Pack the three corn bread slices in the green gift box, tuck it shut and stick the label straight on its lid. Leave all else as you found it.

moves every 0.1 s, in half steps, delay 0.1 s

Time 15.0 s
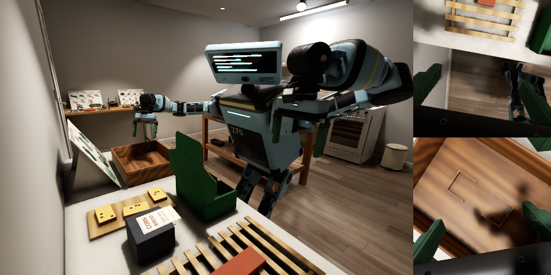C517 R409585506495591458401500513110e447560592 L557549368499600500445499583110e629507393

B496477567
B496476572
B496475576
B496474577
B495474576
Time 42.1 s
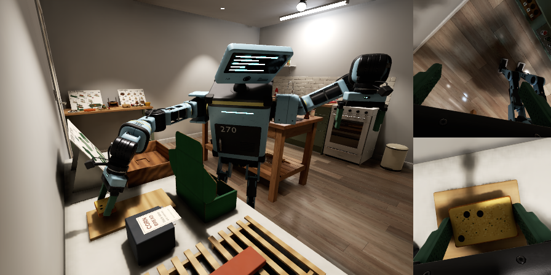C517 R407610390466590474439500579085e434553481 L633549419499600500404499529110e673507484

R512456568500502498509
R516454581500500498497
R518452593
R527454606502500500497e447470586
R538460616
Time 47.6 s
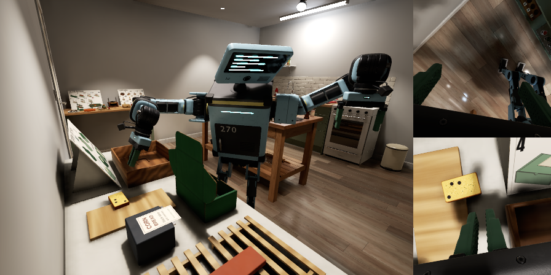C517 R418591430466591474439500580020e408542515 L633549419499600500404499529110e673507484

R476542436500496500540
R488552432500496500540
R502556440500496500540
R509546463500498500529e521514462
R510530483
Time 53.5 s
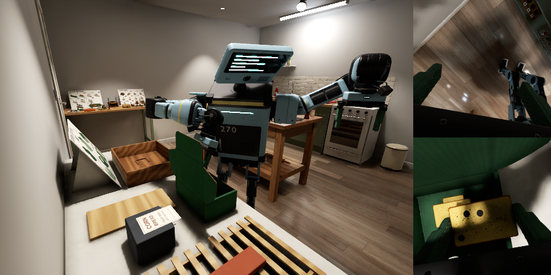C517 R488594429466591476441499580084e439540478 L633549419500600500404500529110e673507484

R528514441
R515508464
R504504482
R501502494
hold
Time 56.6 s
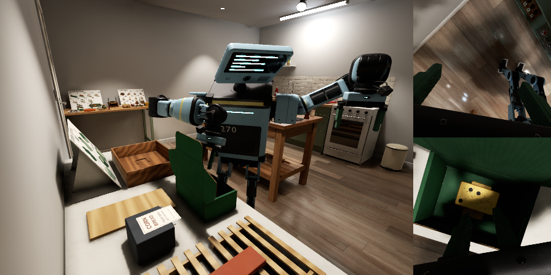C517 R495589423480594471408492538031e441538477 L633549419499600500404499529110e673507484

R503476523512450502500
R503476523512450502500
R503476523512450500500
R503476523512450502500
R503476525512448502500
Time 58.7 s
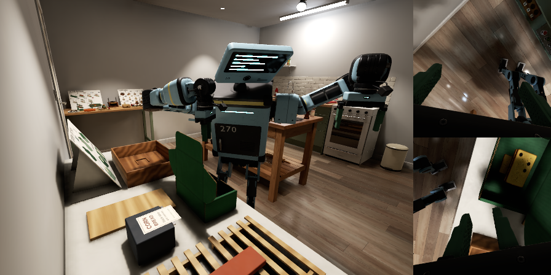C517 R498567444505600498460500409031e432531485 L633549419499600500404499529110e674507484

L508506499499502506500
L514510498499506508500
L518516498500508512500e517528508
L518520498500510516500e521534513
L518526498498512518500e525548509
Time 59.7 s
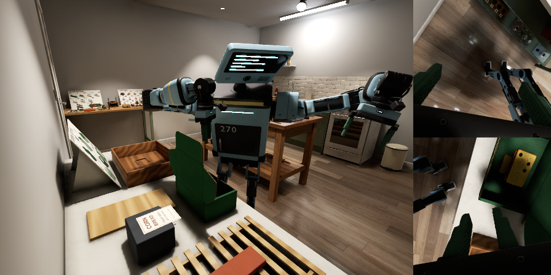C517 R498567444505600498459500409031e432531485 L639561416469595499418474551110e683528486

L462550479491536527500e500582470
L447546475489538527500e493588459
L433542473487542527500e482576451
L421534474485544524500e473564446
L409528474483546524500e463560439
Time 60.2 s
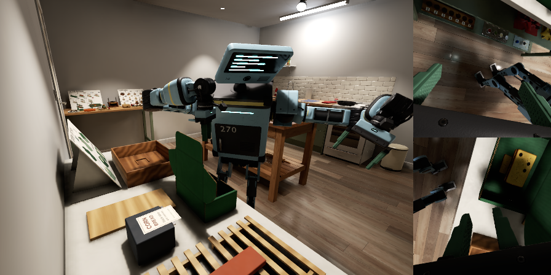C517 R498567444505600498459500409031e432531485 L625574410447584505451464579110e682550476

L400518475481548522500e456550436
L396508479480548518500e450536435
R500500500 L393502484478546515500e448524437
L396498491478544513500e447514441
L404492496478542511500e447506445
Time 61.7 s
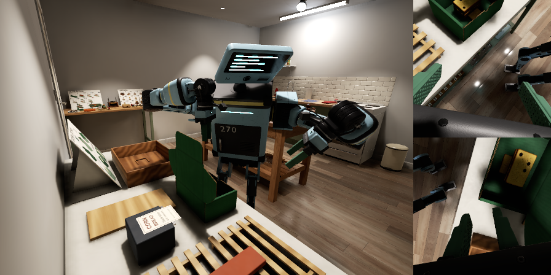C517 R498567444505600498459500409031e432531485 L568572405441577526541500591110e650561441

hold
hold
B500502496
B500507489
B500513481
B500518474
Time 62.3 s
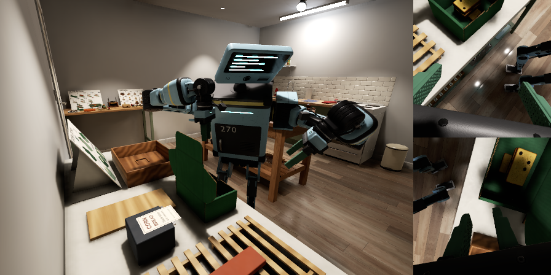C517 R497567445505600498458500409031e432531486 L567572404442577527542500591110e650561439

B499523467
B499527461
B500530456
B501533452
B501535449
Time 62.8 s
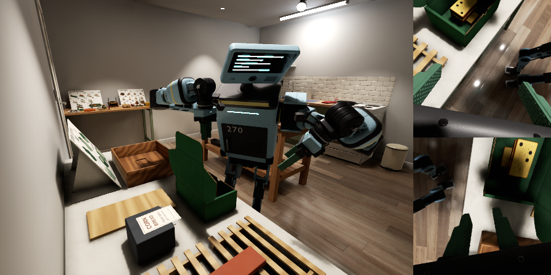C517 R497567449505600497446500416031e438531498 L562572399446577534553500584110e648561423

B500535447
B500535448
B500534449
B500533451
B500530455
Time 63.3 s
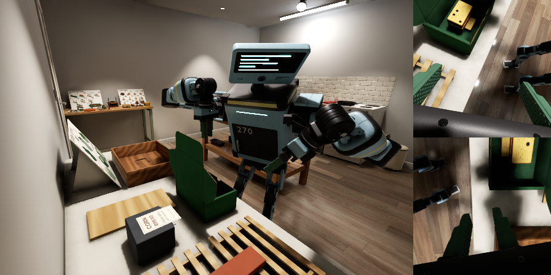C517 R498567454504600496431500428031e450531514 L551572393453577544569500572110e641561399

B500527460
B500523466
B500519473
B500513480
B500508488
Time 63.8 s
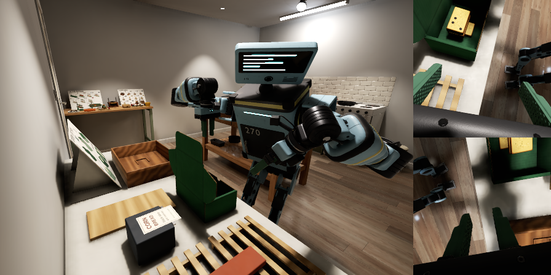C517 R499567458503600496421500439031e460531525 L543572389460576551579500561110e632561382

hold
hold
R498500500 L498500500500500500460
R491500495 L491500491500500500460
R477500489 L478500479500500500460
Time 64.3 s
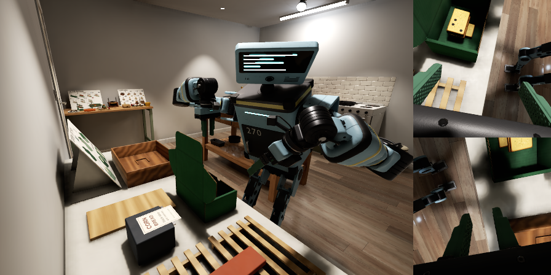C517 R499567458503600496420500440031e462531526 L541572389461577552580500560105e631561380

R456498480 L458500462500500500460
R437498470 L440500448500500500460
R424498464 L427500442500502500468
R418498461 L423502442
R420500460e509496479 L426506450
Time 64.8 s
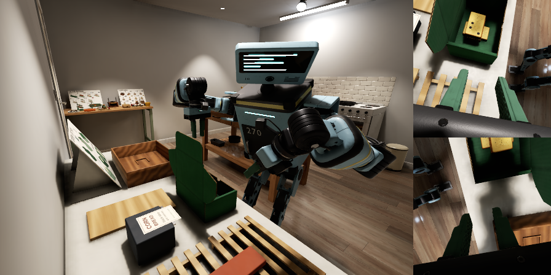C517 R486566452504600496420500440031e462533524 L529572378462576552581500559033e614559381

R423502458500502500500e511496473 L428508463
R425504456e514500468 L437508472
R433510457e517500460 L454508482e432466528
R445506461 L471502488e455470522
R461506471 L489502495e479486509
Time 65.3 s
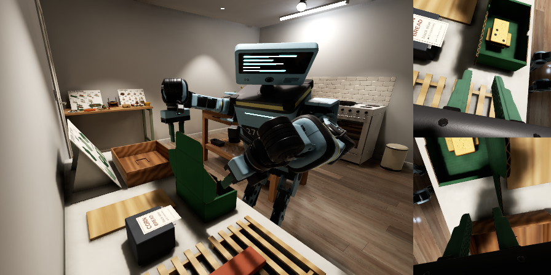C517 R465567440504600496419501441031e466533516 L511574368462576552581500559030e590550387

R478508483 Le494498501
hold
L500498500500500500500
hold
hold
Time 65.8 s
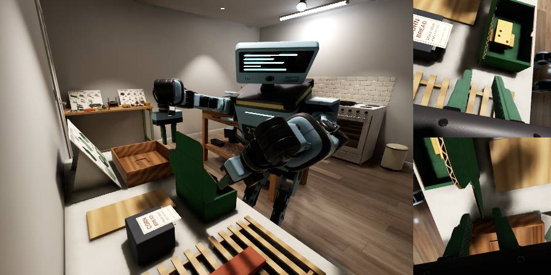C517 R459568436503600496419500441031e469532512 L510574367462577552581500559030e587548389

R500510498500500500496 L495506505500500500496
R502522498 L490516513
R502538500500502500500 L483526522
R502546500 L476532527500502500500
R502542500500502500500 L474536531
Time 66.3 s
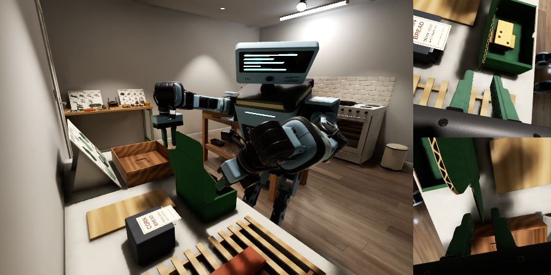C517 R459573436503600496419500442027e468535512 L508577370462577552581500559026e587551389

R502526500500502500496 L476536531500502500500
R502512500 L481528524
R502504500500500500496 L488518515500500500496
L495508507
R500500500500500500496 L498502502500500500496
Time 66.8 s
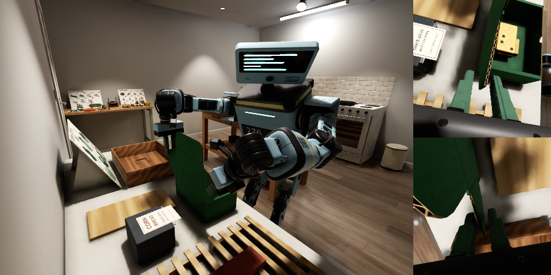C517 R460580436503600496418500443019e467539513 L502585377463577552582500558022e586557390

hold
R500500500500500500496 L500500500500502500496
hold
R500500500500500500497 L500500500500500500496
hold
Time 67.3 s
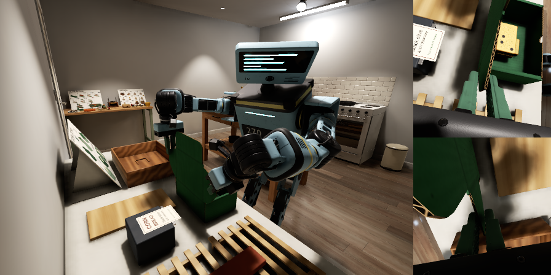C517 R460580436503600496418500443011e467539513 L502586377463577553582500557014e585556390

R500500500500500500497 L500500500500500500497
hold
L500500500500500500497
R502500502500504502500
R503500504498510502500 L500502500500498500500
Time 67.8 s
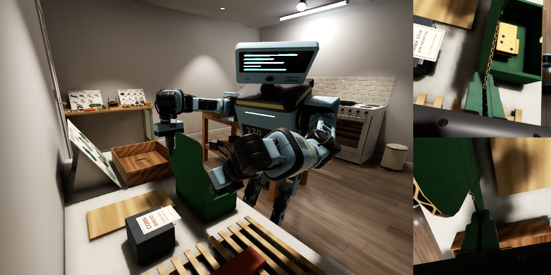C517 R460580436503600496418500443002e467539513 L502586377463577553582500557003e585556390

R509500507498518504506 L502502500500494500506
R513500508495526505500 L506502503500490500500
R517502508493534507500 L509502505498482502500e551520476
R519502508493538507500e489496523 L513502508498474504500
R521502509493538505500e491494521 L517504512497468506500
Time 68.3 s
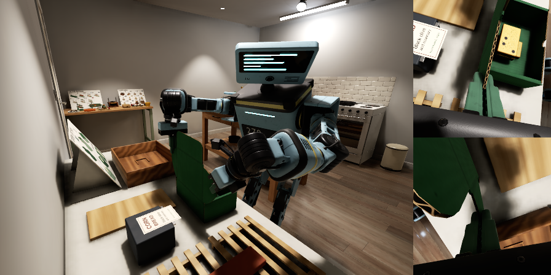C517 R463580438498600493408496460003e465539517 L502586378458576549577502564003e592560387

R523504507491538505500e494494517 L518504514497462506500
R522504505491540505500e494500513 L518504516497460506500
R522506505489540505500e495502511 L516506518497460506500
R522506503489538505500 L514508520499462508500
R522506503492538503500 L512506520499462508500
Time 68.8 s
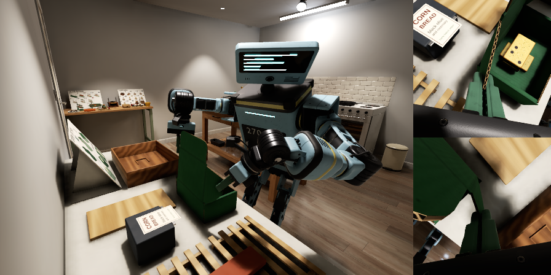C517 R469580440490599488401489497003e463538522 L507586382438574528550509586003e614567382

R520506501492540501500 L510506519501462508500
R520506499492540501500 L509506521501462506500
R521506497492538501500 L507506521501462506500
R521506497490538501500 L505506521503462508500
R521506495490538501500e503496494 L503506523503462508500
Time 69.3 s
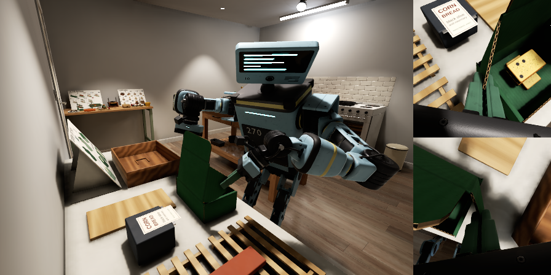C517 R475582440483597484407489534003e463539522 L510588388427568503515512598003e625570382

R519506492490538501500 L501506522503462508500
R519506492490536499500 L499506522503464508500
R519506490488536498500 L497506522503464508500
R517506490488538498500 L495506522505464509500
R518506488488536498500 L495506522505464511500
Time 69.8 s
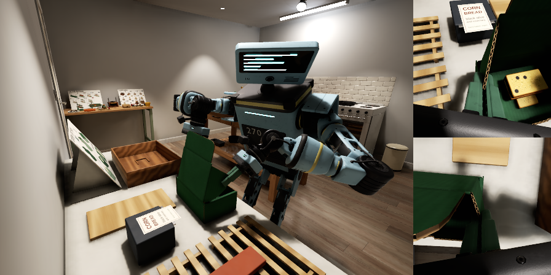C517 R480583439476595482425494566003e464539519 L511589394424561477477509597003e623576384

R517508490486532500500 L493506521505464511500
R519510492485528504500 L493506523505464511500
R520520501482516516500e503502494 L493506521503466510500
R521528507478504527500e498504504 L494510519500472512500
R521534511480498528500e498510502 L500518514491484521500
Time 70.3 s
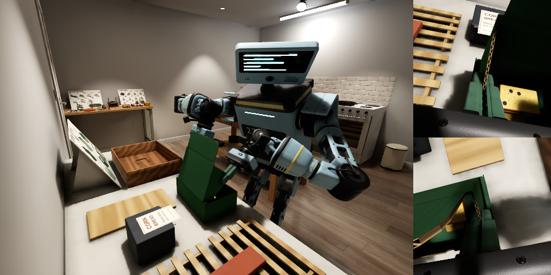C517 R484585437465591477448502585003e465540516 L510591399430554453444500583003e612586390

R517532508485498524500 L509524511483496526500
R512526503492498515500 L511528509479502526500e539530511
R508516501495498507500 L507524507481502522500
R502510500 L501518506486502514500
R500504498500498500500 L499512506489502509500
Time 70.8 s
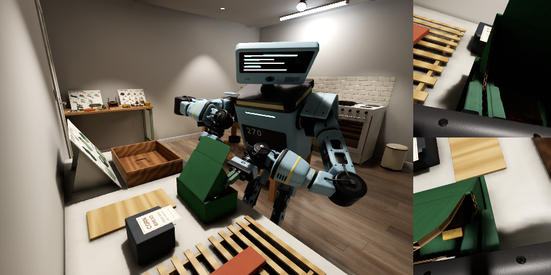C517 R488591440448578464447503585003e465542516 L512596402424530443439496579003e618595394

R502502498
L498506502
hold
hold
R502500498502498498518
hold
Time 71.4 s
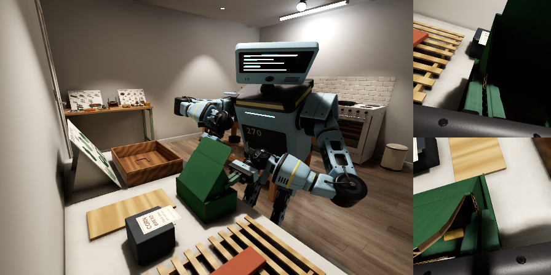C517 R488592440448577464447504585003e465542516 L512597402422524442439496579003e620597395

L498506502498500498500
hold
R502494502
R507486507502498502500
R512476514504490502500
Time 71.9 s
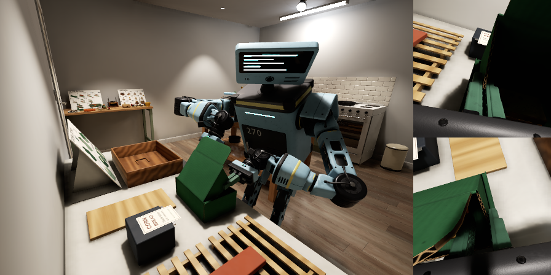C517 R488591440448578464447503584021e465542516 L512597403422524442439496579003e620597395

R513466522508476503500
R503464525514464504500
R489474525518452504500e481476558
R483480524518446504500e479478570
R481482524518444504500e481484572
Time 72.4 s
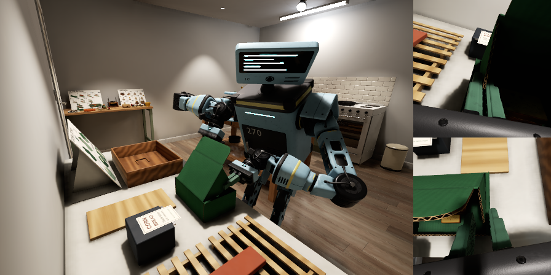C517 R489583445456580459426494567021e462536524 L512597403422524442440496580003e620597395

R480480518520444504540e486486563
R477476509520444504540
R472468494520444504535
R468464482520444504500
R463458471520444504500
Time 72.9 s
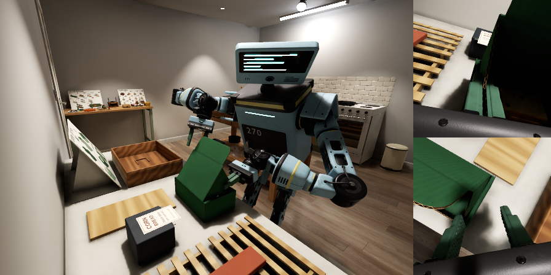C517 R483577449476586455403482518059e458533540 L512597403422524442440496580003e620597395

R462456467520442504500
R471460460520444504500
R486464448518446504500
R512474435514454504500e526482423
R544490425509468505500e535482412
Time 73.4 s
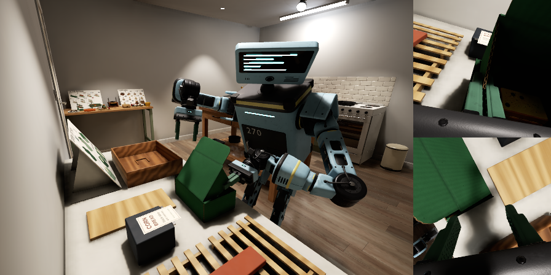C517 R475565438495593463409480463065e461529532 L512597403422524442439496580003e620597395

R555498428507478505500e539486414
R548500440504486502500
R539504467502492500500
R536510501
R534518520
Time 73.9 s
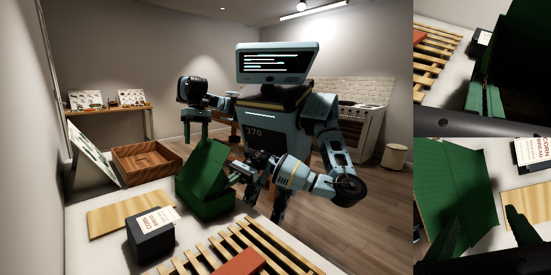C517 R488564422500595468419481444065e470526512 L512597403422523442440496580003e620597395

R529528522
R524538517
R520544515
R511552507e494518503
R502556502e494520503
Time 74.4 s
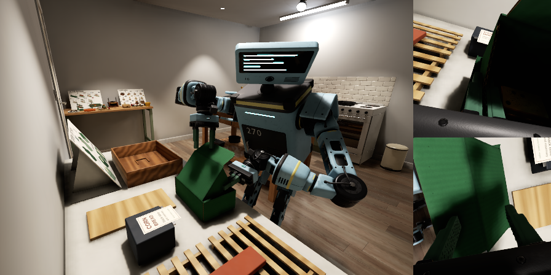C517 R495571427500595468419481444065e467530515 L512598403422524442440497580003e620597395

R491554495
R483552490
R477544487
R479534487
R483522490500500502472 L500498498
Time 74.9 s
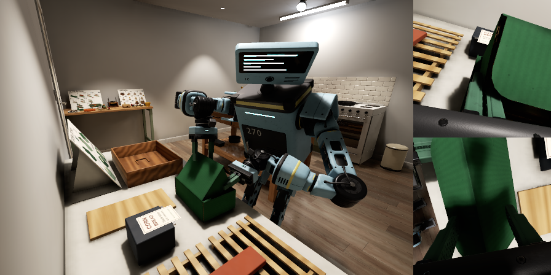C517 R493583425500595468419482444065e466535514 L512598403422524442440497580003e620597395

R491510493
hold
hold
R502504500
hold
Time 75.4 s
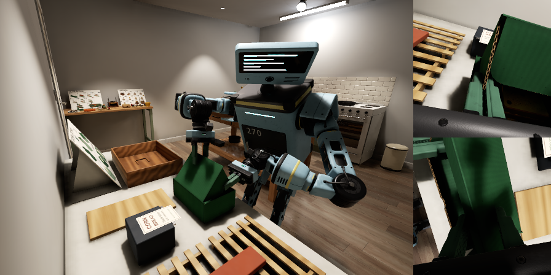C517 R491585424499595468419481444038e467537514 L512598402423525441439497579003e619597395

hold
hold
L500498502500502502522
hold
hold
hold
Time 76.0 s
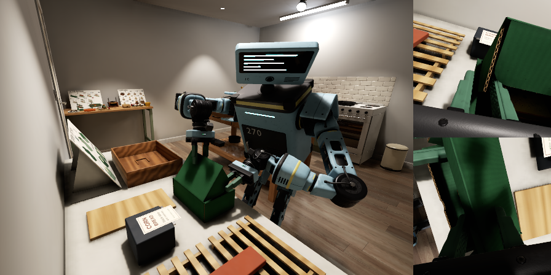C517 R491585424499595468419481444038e467536514 L512598402423524441439497579024e620597395

L501498504
L513494510498502500500
L530490520498504498500
L549484528497506496500
R500508500498500502500 L553478515498514488476e547462476
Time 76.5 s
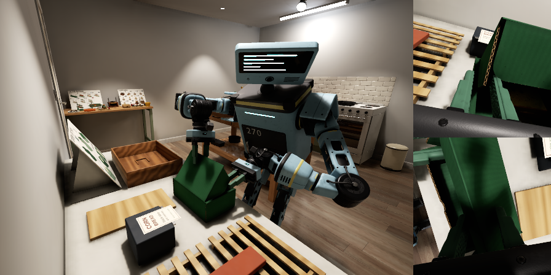C517 R491585424499595468419481444039e467536514 L517596405422525443441499581025e622597395

R502510500496500503500 L542474483503524474500e558422453
R504514502495500507500 L531470462507530465500e563398450
R505516505493500509500 L526470455507532463500
R507516505491500511500 L524468455507530463500
R507518505490500513500 L522470456507530463500
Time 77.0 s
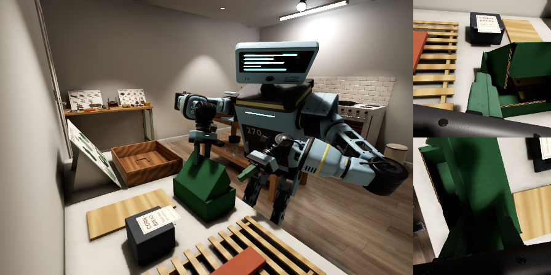C517 R492587425493593463421472445038e466536515 L527588399420547463463510593000e637577385

R505518505490500513500 L519468460507530463500
R505520505490500513500 L503476478509532461500
R505522505490500515500 L478486501510536457500
R506522503488500515500 L446498529508536457500
R504522502488500515500 L423506551508536457500
